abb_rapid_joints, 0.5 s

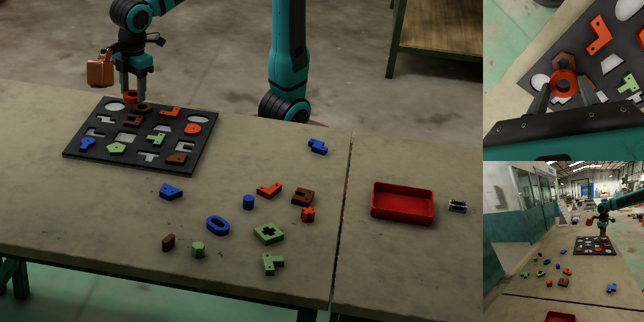R joints 45 1 106 0 73 -9, 483 -419 73, 0 1 -100, 59 81 1, 53. Camera 2238 -70 1040, -84 -2 -55, -7 100 6
MoveAbsJ [44.9,0.9,105.9,0.4,73.1,-8.9], vmax, fine, tool0;
g_MoveTo 52.7;

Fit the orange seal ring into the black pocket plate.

MoveAbsJ [50.1,4.0,105.6,-0.3,70.3,-12.0], vmax, fine, tool0;
g_MoveTo 43.0;
